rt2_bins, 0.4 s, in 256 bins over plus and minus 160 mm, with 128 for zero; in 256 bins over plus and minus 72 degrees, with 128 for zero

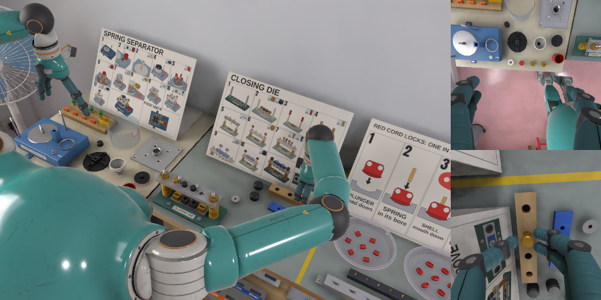R 575 -316 850, 0 0 -100, -100 0 0, 22, tips 0 -20 146, 12 19 147, -12 19 147. L 309 320 1128, 0 0 -100, 0 -100 0, 126, tips 0 75 145, 12 -74 147, -12 -74 147. Base. Camera -233 -458 1794, 63 33 -70, 49 -87 3

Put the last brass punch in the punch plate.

0 128 128 128 128 128 128 231 128 131 128 128 124 128 128 125 128 128 128 128 128 128 128 0 128 128 128 128 128 128 128 128 128 128 128 128
